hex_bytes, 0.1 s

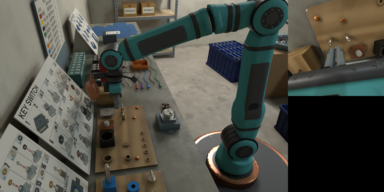R -125 542 777, -1 100 0, 16 1 -99, 7. Camera 596, -1 54 84, 100 1 0

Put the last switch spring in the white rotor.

8DB860780800800800FFF
